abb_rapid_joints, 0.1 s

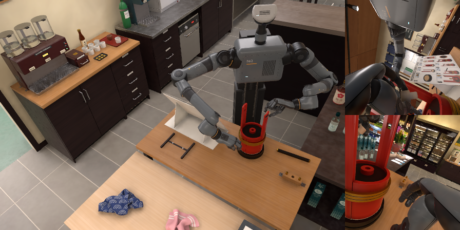R joints 38 79 -52 109 122 -46 -39, 493 -198 152, -20 27 -94, 50 86 14, 48, tips 17 14 123, 26 79 124, 6 79 124, -13 40 67. L joints 1 48 -13 139 112 -57 -81, 365 15 271, 24 -72 -65, 41 68 -60, 9, tips 17 -30 123, 25 -64 124, 6 -45 64, -14 -43 57. Torso joints 777. Base. Camera 1499 -364 1361, -73 -11 -68, -4 99 -12
T_ROB_R: MoveAbsJ [38.3,78.6,-52.3,108.7,122.3,-45.9,-38.9], vmax, fine, tool0;
T_ROB_R: g_MoveTo 48.4;
T_ROB_R: Set_thumb [17.1,14.2,123.1];
T_ROB_R: Set_index [26.5,78.8,124.4];
T_ROB_R: Set_middle [5.6,79.5,124.1];
T_ROB_R: Set_ring [-13.1,40.5,66.6];
T_ROB_L: MoveAbsJ [0.5,47.6,-13.1,138.9,112.4,-56.6,-81.5], vmax, fine, tool0;
T_ROB_L: g_MoveTo 8.5;
T_ROB_L: Set_thumb [17.2,-29.6,123.2];
T_ROB_L: Set_index [25.1,-64.4,124.2];
T_ROB_L: Set_middle [5.6,-44.9,63.8];
T_ROB_L: Set_ring [-13.6,-42.9,56.7];
Set_torso [776.9];
Set_base [0.0,0.0,0.0];

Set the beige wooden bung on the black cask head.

T_ROB_R: MoveAbsJ [38.4,78.6,-52.3,108.7,122.3,-45.9,-38.8], vmax, fine, tool0;
T_ROB_R: Set_thumb [17.2,14.3,123.1];
T_ROB_R: Set_index [26.0,78.8,124.4];
T_ROB_R: Set_ring [-13.2,40.5,66.6];
T_ROB_L: MoveAbsJ [0.6,46.3,-22.2,141.7,98.3,-49.3,-86.9], vmax, fine, tool0;
T_ROB_L: g_MoveTo 0.0;
T_ROB_L: Set_thumb [18.2,-37.6,121.2];
T_ROB_L: Set_index [24.1,-57.4,122.2];
T_ROB_L: Set_middle [5.6,-44.9,64.6];
T_ROB_L: Set_ring [-13.6,-42.1,57.5];
